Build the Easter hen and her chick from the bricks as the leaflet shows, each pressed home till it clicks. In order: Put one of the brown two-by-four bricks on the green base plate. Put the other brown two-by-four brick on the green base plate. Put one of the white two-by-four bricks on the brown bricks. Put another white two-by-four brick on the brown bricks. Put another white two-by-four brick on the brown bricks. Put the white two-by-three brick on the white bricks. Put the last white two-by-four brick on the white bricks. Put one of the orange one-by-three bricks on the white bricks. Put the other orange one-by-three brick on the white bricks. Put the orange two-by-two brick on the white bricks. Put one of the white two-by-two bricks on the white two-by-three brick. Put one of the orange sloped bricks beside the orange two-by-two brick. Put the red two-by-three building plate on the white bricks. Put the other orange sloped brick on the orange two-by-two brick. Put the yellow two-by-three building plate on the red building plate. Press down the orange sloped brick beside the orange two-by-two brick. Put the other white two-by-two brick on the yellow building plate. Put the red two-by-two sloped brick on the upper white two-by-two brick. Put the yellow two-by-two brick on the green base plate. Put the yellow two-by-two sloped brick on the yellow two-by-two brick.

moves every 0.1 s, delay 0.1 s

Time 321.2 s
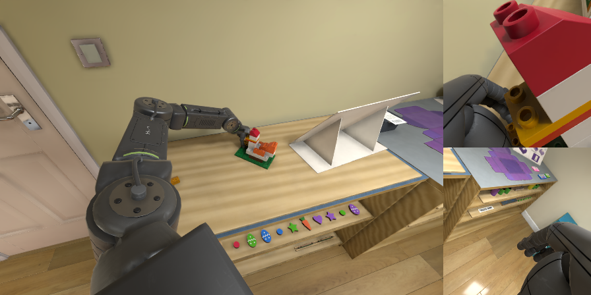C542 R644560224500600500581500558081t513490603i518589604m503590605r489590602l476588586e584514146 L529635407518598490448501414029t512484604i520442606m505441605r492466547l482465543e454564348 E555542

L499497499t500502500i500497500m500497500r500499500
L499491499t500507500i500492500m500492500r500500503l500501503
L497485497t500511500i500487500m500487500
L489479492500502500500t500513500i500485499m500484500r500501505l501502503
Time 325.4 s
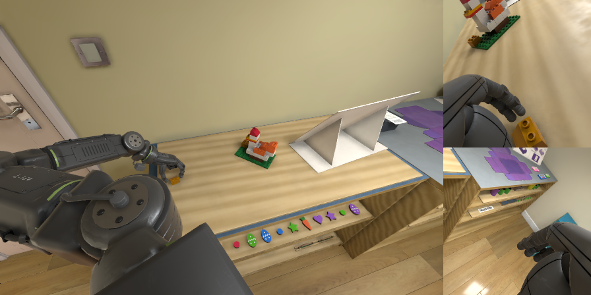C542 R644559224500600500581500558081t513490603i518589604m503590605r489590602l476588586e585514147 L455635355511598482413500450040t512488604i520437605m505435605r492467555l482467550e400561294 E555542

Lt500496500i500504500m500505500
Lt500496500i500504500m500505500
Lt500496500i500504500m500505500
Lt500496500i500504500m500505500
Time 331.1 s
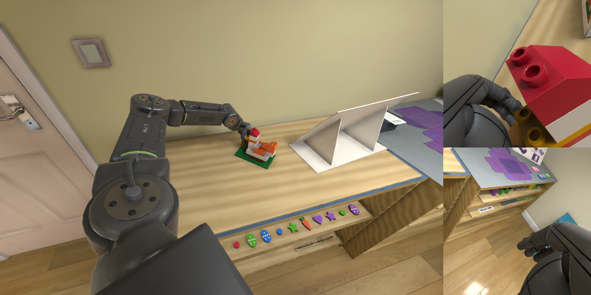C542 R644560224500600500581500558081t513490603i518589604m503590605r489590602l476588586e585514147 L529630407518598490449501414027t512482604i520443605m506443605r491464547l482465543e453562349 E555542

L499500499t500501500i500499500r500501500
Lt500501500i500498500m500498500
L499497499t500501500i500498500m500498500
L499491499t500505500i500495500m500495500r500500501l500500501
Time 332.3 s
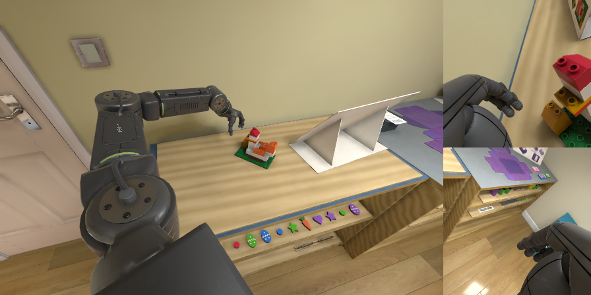C542 R644559224500600500581500558081t513490603i518589604m503590605r489590602l476588586e584514146 L511610403508600494434501425057t512496604i520426605m506426605r492465554l482466548e435556341 E555542

L450470488506515507500
L462483491504511505500r500501501
L473493493503508504500l501501501e484501489
L485498496e492502495
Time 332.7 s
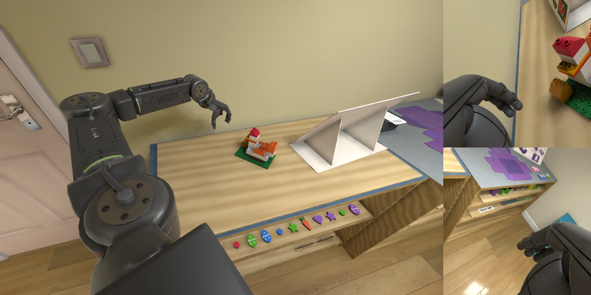C542 R644559224500600500581500558081t513490603i518589604m503590605r489590602l476588586e585514146 L498602401501600500425500434057t512495604i520426605m506426605r492466555l482466549e426555334 E555542

Le497502498
hold
hold
hold
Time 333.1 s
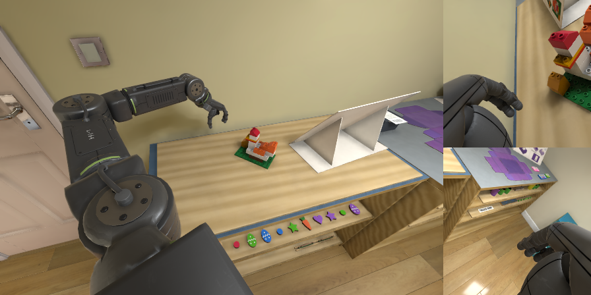C542 R644559224500600500581500558081t513490603i518589604m503590605r489590602l476588586e584514146 L496602400500600500423500436057t512495604i520426605m506426605r492466556l482467550e425555333 E555542

hold
hold
hold
hold
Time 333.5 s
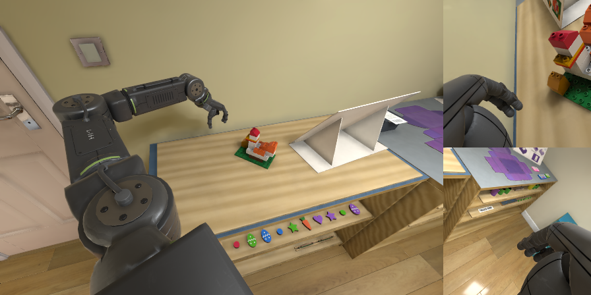C542 R644559224500600500581500558081t513490603i518589604m503590605r489590602l476588586e584514146 L496602400500600500423500436057t512495604i520426605m506426605r492466556l482467550e425555333 E555542

hold
hold
hold
hold
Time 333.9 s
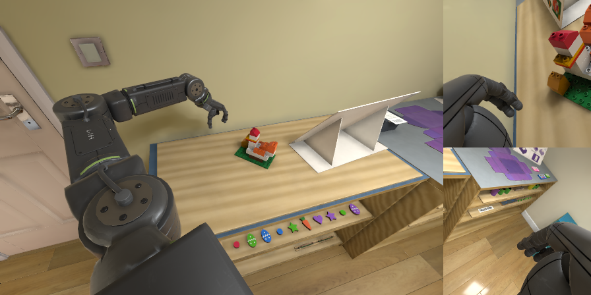C542 R644559224500600500581500558081t513490603i518589604m503590605r489590602l476588586e584514146 L496602400500600500423500436057t512495604i520426605m506426605r492466556l482467550e425555333 E555542

done
